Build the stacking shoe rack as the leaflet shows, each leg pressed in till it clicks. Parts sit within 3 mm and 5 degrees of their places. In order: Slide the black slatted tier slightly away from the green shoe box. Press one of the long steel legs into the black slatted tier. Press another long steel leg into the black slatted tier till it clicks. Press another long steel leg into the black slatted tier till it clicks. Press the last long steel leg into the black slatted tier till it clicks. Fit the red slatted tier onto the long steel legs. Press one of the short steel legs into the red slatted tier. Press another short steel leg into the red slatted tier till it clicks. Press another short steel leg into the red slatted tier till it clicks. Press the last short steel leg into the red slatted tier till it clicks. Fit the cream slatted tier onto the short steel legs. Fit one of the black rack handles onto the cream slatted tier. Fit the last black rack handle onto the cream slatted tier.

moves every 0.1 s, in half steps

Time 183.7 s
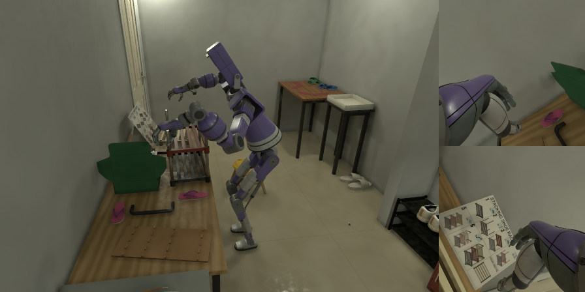C526 R406664798457584532412468465071t514504624i521590625m504590625r487590621e520623810 L433637534466594496593534512030t515476624i521431625m504430625r487430621e515653564

R496578502468508479500
R494578501469508478500
R494580501469510478500
R494580501468510479500
R496582502468508479500
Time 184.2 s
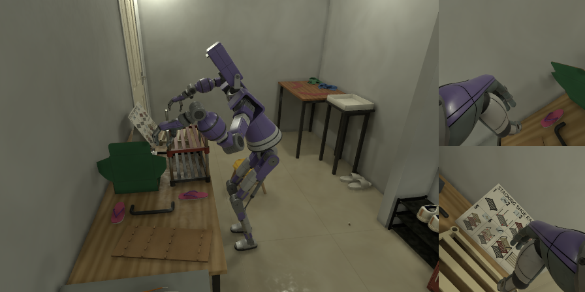C526 R405686797476597508404478480071t514504624i521590625m504590625r487590621e512628810 L433637534466594496593534512030t515476624i521431625m504430625r487430621e515653564

R496580502468508479500
R496582502468510477500
R494580501469510478500
R496584502468508479500
R496592502470508481500
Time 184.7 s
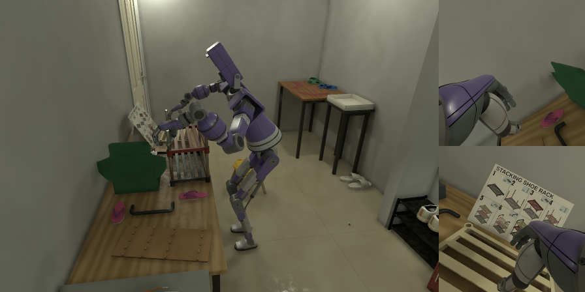C526 R405708797496598480401494492071t514504624i521590625m504590625r487590621e502638808 L433637534466594496593534512030t515476624i521431625m504430625r487430621e515653564

R496594502476508482500
R497586500484506488500
R500566500
R500538500
R500512500
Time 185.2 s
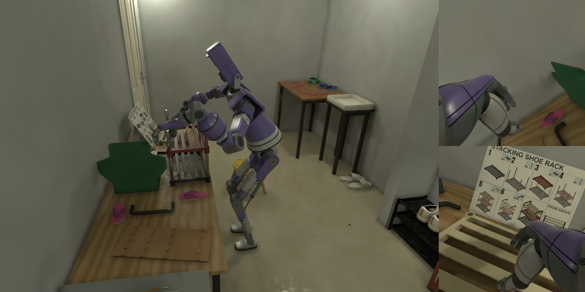C526 R405725796501595470400500496071t514504624i521590625m504590625r487590621e494649804 L433637535466594496593534512030t515476624i521431625m504430625r487430621e515653564

hold
hold
R500510500
R500520500
R500530500
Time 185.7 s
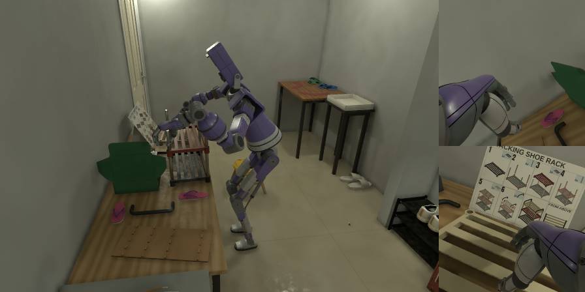C526 R405727797501596471400500496071t514504624i521590625m504590625r487590621e494650803 L433637534466594496593534512030t515476624i521431625m504430625r487430621e515653564

R500532500
R500530500
R500522500
R501512498
hold
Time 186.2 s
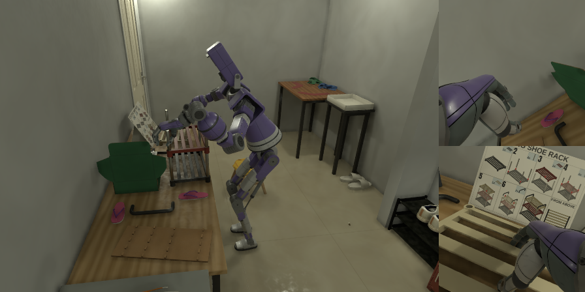C526 R405732797501596471400499496071t514504624i521590625m504590625r487590621e493653802 L433637534466594496593534512030t515476624i521431625m504430625r487430621e515653564

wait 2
Rt501506500i500493500r500495500
hold
Rt500506500i500498500r500495500
Rt500505500r500501500
Rt500505500i499495501m500498500r500499500
Rt501517498i499487500m500494499r500497500
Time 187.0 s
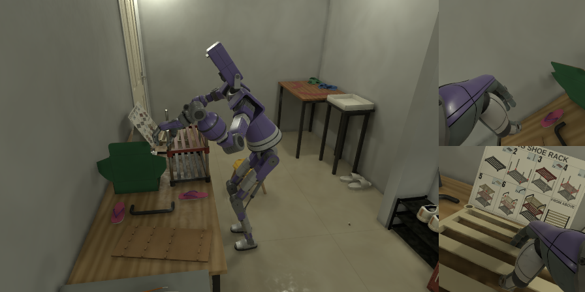C526 R405732797500596471400499496063t515510624i521588625m505589625r487589621e493653802 L433637534466594496593534512030t515476624i521431625m504430625r487430621e515653564

Rt502528496i499480499m500490499r500495500
Rt502531494i500479498m500490499r500494500
Rt502532494i500478498m500490499
hold
hold
Rt502532493
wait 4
R502480501
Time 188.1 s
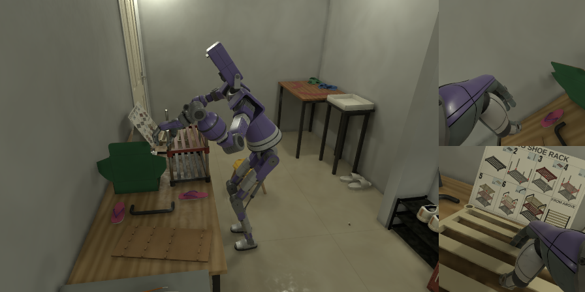C526 R405732796501596471400499496060t515511624i521586625m505587625r487587622e493654802 L433637534466594496593534512030t515476624i521431625m504430625r487430621e515653564

R502456501
R497426500500500500500
R500408500500498500500
R500400500
R500402500500498500500
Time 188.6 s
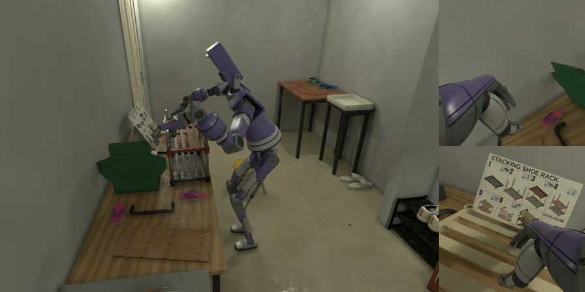C526 R405712797502596471400500495060t515511624i521586625m504587625r487587622e497644806 L433637535466594496593534512030t515476624i521431625m504430625r487430621e515653564

R500406500500496500500
R499408502
R500408500
R500406500498498499500
R500406500498496499500
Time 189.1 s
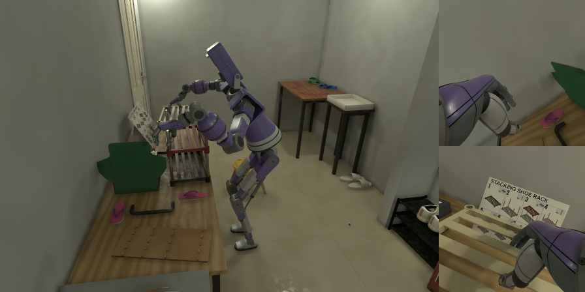C526 R405690797502596471400500493060t515511624i521586625m504587625r487587622e501636808 L433637535466594496593534512030t515476624i521431625m504430625r487430621e515653564

R500404500500496500500
R500408500
R498406499499498502500
R498406499499496502500e486488499
R500406500500496500500
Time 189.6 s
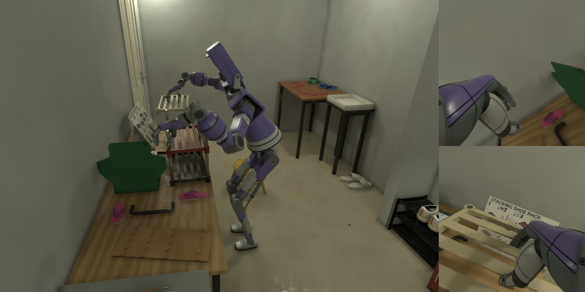C526 R405663797503596471401500489060t515511624i521586625m504587625r487587622e499633807 L433637535466594496593534512030t515476624i521431625m504430625r487430621e515653564

R500408500500496500500
R501416498500492500500
R500442500500490500500
R498468499500488500500
R498488499
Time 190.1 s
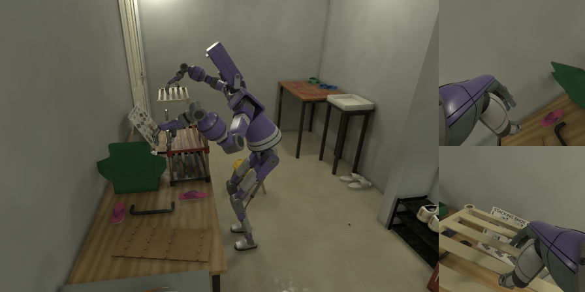C526 R405648797505596471402500482060t515511624i521586625m504587625r487587622e492632805 L433637535466594496593534512030t515476624i521431625m504430625r487430621e515653564

R500494500500496500500
hold
hold
R500496500 L500498500
R500486500e498496499 L503486500e507486497
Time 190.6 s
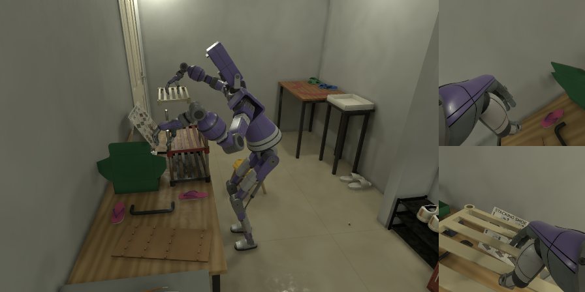C526 R405647797506596471402500481060t515511624i521586625m504587625r487587622e491632804 L433637535466594496593534512030t515476624i521431625m504430625r487430621e515653564

R500466500500500503500e494486495 L503468500499500502500e514466498
R503448500e493474493 L504450498e517446497
R503438500e488470489 L503442500500500503500e514438498
R502446501500500500500e487472488 L502448501e510446500
R500456500e491472489 L503456500e508452503
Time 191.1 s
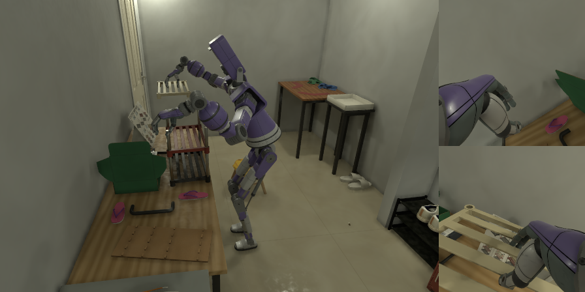C526 R405634797504596471402498481060t515511624i521586625m504587625r487587622e489626802 L434623535465593496593536512030t515476624i521431625m504430625r487430621e518640563

R500462500500500500500e494470488 L501462498e508454506
R501460498e495466486 L500462500e508452506
R500468500e493468483 L498472499e510454507
R498484499501500498500e494472481 L496488499500500497500e512460511
R496502499501500496500t501532493i499479498r501495500e492490484 L494504498501500496500e507478507
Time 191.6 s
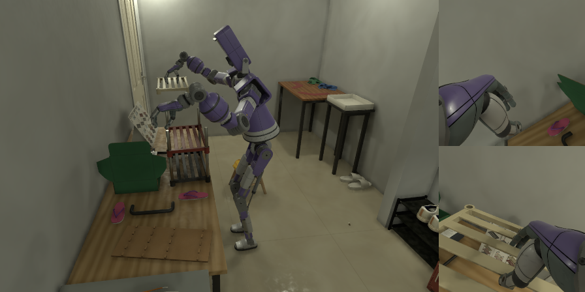C526 R405626797504596471402499481060t515511624i521586625m504587625r487587622e487618798 L434615535465594496593535512030t515476624i521431625m504430625r487430621e520628565

L496512499
R498508499
hold
hold
R519490484497498500500
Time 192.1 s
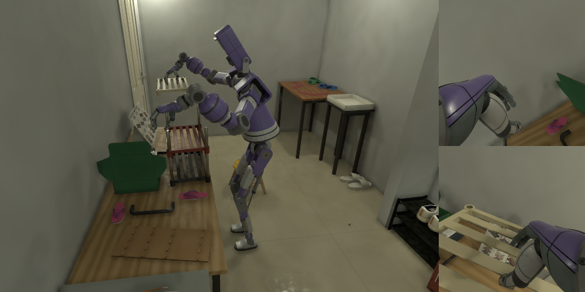C526 R405628796506596471402500481060t515511624i521586625m504587625r487587622e486618797 L433617535466594496593534512030t515476624i521431625m504430625r487430621e520628565

R535482466494494501500
R552474451492492504500
R563470444490490503500
R567468438490490503500
R567470435488488503500
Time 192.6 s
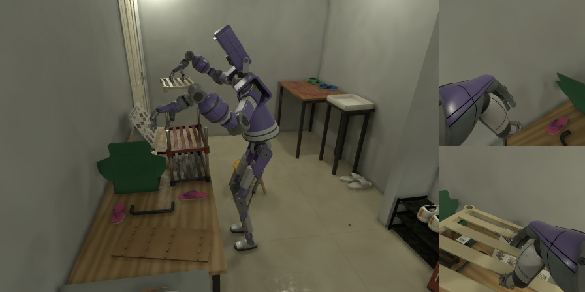C526 R419622782506594465404496473060t515511624i521586625m504587625r488587622e499620804 L433617535466594496593534512030t515476624i521431625m504430625r487430621e521628565

R561472433488490503500
R554472428489492502500
R546472420490494503500e529500508
R537474415489496505500e513514502
R526478413489500505500e503510500
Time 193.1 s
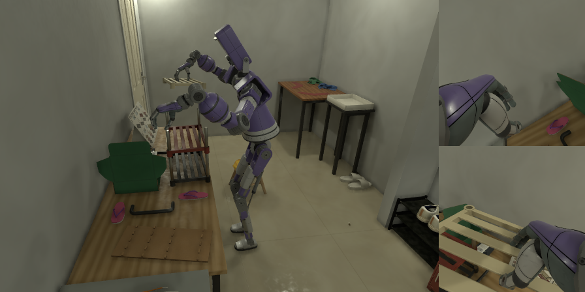C526 R431616762505590457406490469060t515511624i521586625m504587625r488587622e509619808 L433617534466594496593534512030t515476624i521431625m504430625r487430621e521627565

R517484411492502501500e496498499
R515480407493502503500e493486500
R512484408495502504500
R509490405
R506494406
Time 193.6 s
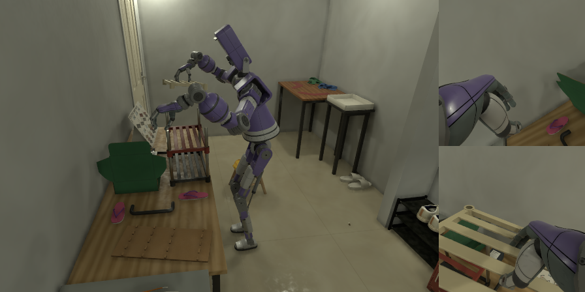C526 R435613740502589454405487471060t515511624i521586625m504587625r488587622e504618807 L433617534466594496593534512030t515476624i521431625m504430625r487430621e521627565

R505500405
R502502408500500500500
R502504405503500500500
R502504405504500501500
R503504404504500501500
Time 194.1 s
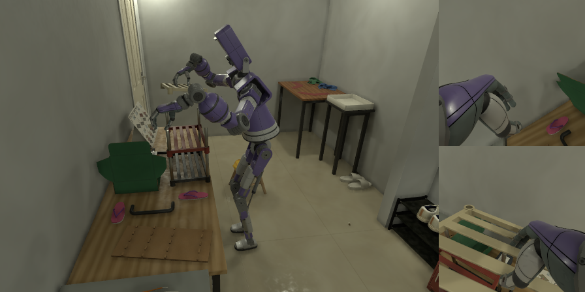C526 R435614715502590456405488471060t515511624i521586625m504587625r488587622e484623795 L433617534467594496593534512030t515476624i521431625m504430625r487430621e521627565

R503504404503500500500
R503506404503500500500
R504506406503500500500
R502504408503500500500
R502506405503502500500
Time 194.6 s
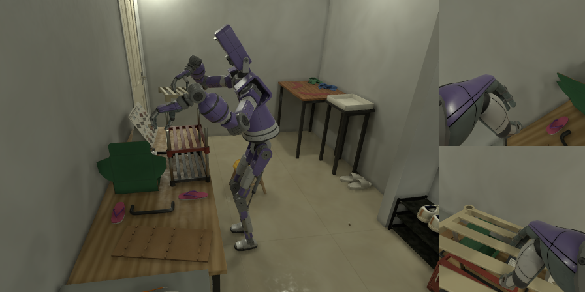C526 R436616687503591459405490471060t515511624i521586625m504587625r488587622e466623775 L433617534466594496593534512030t515476624i521431625m504430625r487430621e521627565

R505510407506502499500
R510514408507504497500
R514522412507506497500
R521532414508508496500t502533493i500480498m499491500r500495500
R527542421512510494500
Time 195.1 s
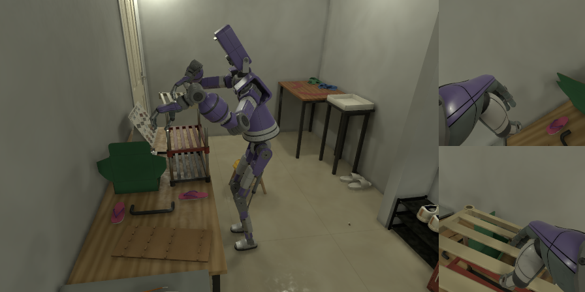C526 R440623664504594466403495475060t515511624i521586625m504587626r487587622e456621752 L433617534467594496593534512030t515476624i521431625m504430625r487430621e521627565

R529548429512512494500e483476431
R524548450511510495500e490480456
R513540475507508497500e498498476
R505524489e500508490
hold
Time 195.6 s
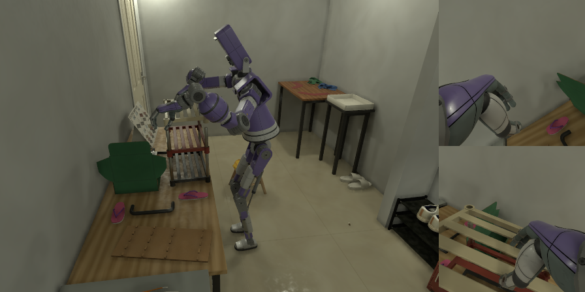C526 R444633654505596472402500482060t515511624i521586625m503587626r487587622e454619740 L433617534466594496593534512030t515476624i521431625m504430625r487430621e521627565

hold
hold
hold
hold
R499506502
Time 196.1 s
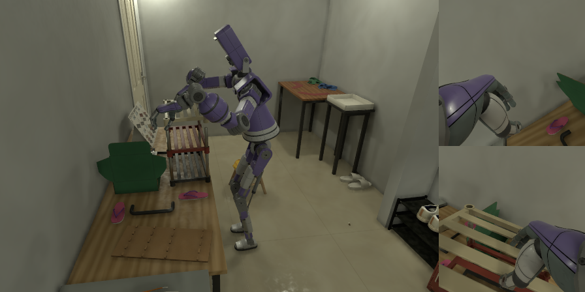C526 R444633654505596471402499482060t515511624i521586625m503587626r487587622e454619741 L433617534466594496593534512030t515476624i521431625m504430625r487430621e521627565

R499514502
R499518502
R499516502500498500500
R499516502
R499516502
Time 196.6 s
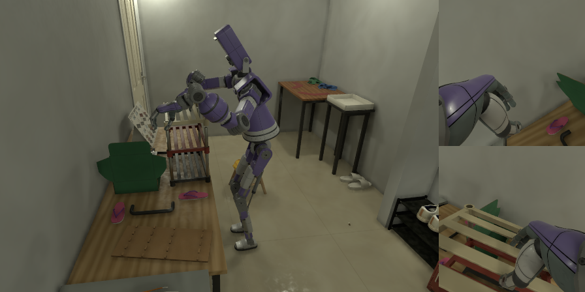C526 R444638655505596472402500481060t515511624i521586625m503587626r487587622e454622742 L433617534466594496593534512030t515476624i521431625m504430625r487430621e521627565

hold
R500502500
hold
hold
R500500500
R500504500
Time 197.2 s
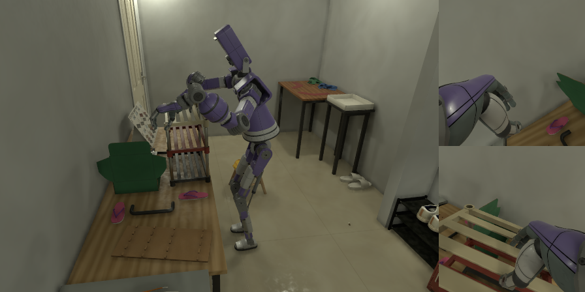C526 R443639655505596472402500481060t515511624i521586625m503587626r487587622e454623742 L433617534466594496593534512030t515476624i521431625m504430625r487430621e521627565

R500508500
R502510501
R502510501
R500510500
R500510500
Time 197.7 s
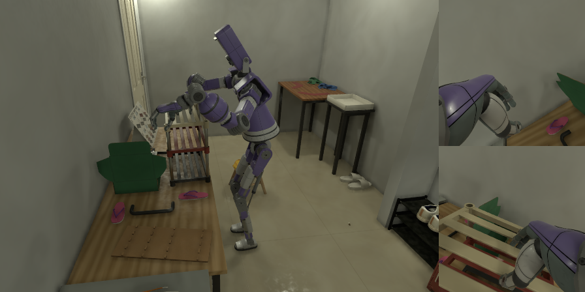C526 R444643655505596472402500481060t515511624i521586625m503587626r487587622e455625743 L433617534466594496593534512030t515476624i521431625m504430625r487430621e521627565

R500510500
R500510500
R500508500
R500506500
Rm501491499
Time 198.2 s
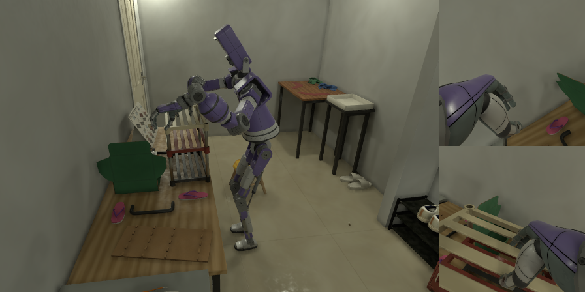C526 R443645655505596472402499481060t515511624i521586625m503587626r487587622e455627743 L433617534466594496593534512030t515476624i521431625m504430625r487430621e521627565

R502500501
hold
R500500500500500500500
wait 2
R504498501t501517498i500490499m500495499r500498500 L500520500501490498500t500501500r500499500
R507496500t500499500i500499500m500499500r500499500 L499544502501480498500
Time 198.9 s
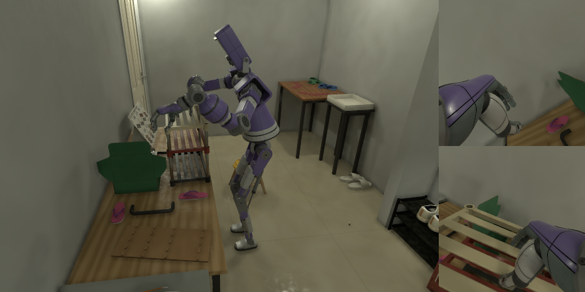C526 R444645655505596472402499481061t515511624i521587625m504587626r487587622e455627743 L433620534467594495593533517030t515476624i521431625m504430625r487430621e521628565

Ri500501500m500501500r500501500 L499566502502470497500
Rt500498500i500501500m500501500r500501500 L500576503505464496500
Rt500499500i500502500m500502500r500502500 L500586503505462496500
Rt500498500i500502500m500502500r500503500 L499586502505462496500
R500494500t500493500i500504500m500505500r500505500 L499586502505462496500
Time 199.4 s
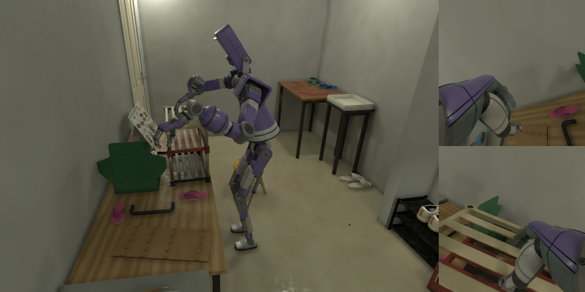C526 R444645655505596471402499481068t515508624i521590625m504591626r487591622e455627743 L433641535473596489583529547031t515476624i521431625m504430625r487429621e527640568

R500488500t500495500i500504500 L499584502504462495500
R500480500t500497500i500502500m500501499r500501500 L499586502504462495500
R499472502i500498500m500498499r501498500 L497584500505462496500
R496460505t500501500i500496500m500496500r501496500 L497586500506460495500
R494452515503496502500m500497500 L497586500505460494500
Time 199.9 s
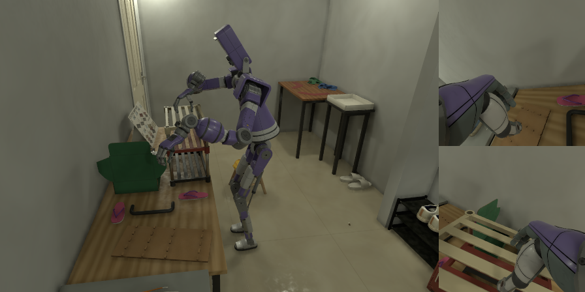C526 R444637655505596472402499481072t515504624i521590625m504591625r488591622e454623742 L433664534482597486562523575031t515476624i521431625m504430625r487429621e526651574

R482464546508486506500e501470543 L497586500504462495500
R467486577513478509500e512482583 L500584500504462495500
R459496594516474512500 L498584503504462495500
R460500597518472513500 L498582503504462495500
R461504595516472512500 L498584499504462495500
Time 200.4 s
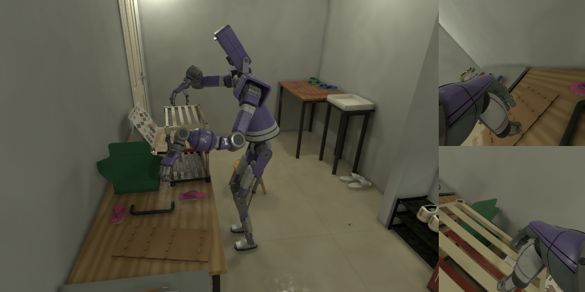C526 R436634675500599484408494462070t515504624i521590625m504590625r488590622e458619761 L433684535490598485537518591031t515476624i521431625m504430625r487429621e518660583

R461502595516472512500 L498586499505462496500
R461502595518474513500 L498584499505462496500
R460504597518474513500 L498582499504464495500
R458504598518472513500 L499568502504468495500
R458502598516472512500 L499552502502476497500
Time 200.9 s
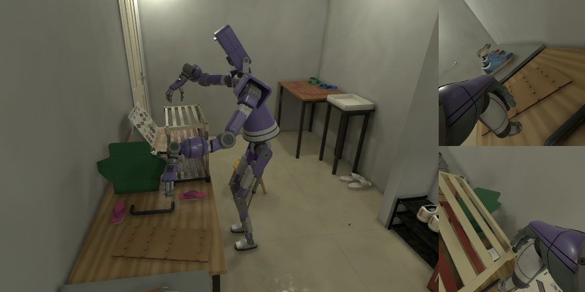C526 R424635703490600499422492437070t515504624i521590625m504590625r488590622e470619782 L433707535499599488503512599031t515476624i521431625m504430625r487429621e506662593

R460502597516472512500e551488556 L500526500
R460504597518472513500 L500510500500496500500
R462502596518472513500
R462506596518472513500
R460504597518472513500
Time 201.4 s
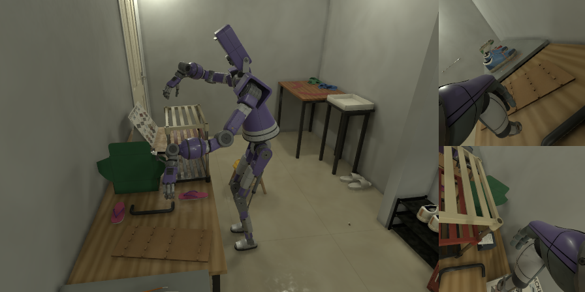C526 R413636729478597510442495419070t515504624i521590625m504590625r488590622e482617794 L433709535500599488499512599031t515476624i521431625m504430625r487429621e503660594

R462504593518474513500
R469502577515478511500
R476502557511484508500
R488500531506492505500
hold
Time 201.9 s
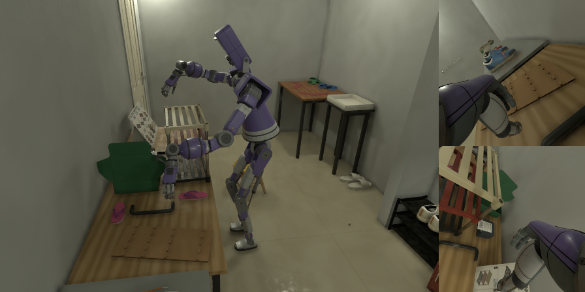C526 R406636745469594515455500411070t515504624i521590625m504590625r488590622e487616798 L433709535500599488500512599031t515476624i521431625m504430625r487429621e503660594

R500500500
R501500498500500500500
B501501500
R500500500 B507505504
B517512510
B529521518
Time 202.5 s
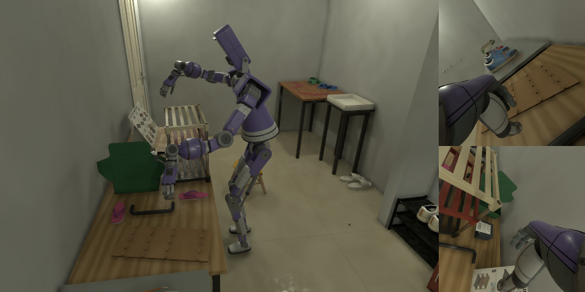C526 R402636739468594514456499410070t515504624i521590625m504590625r488590622e483616795 L433708530500599487498513599031t515476624i521431625m504430625r487429621e502660591

B538528523
B542531525
B541530524
B536527521
B528521517
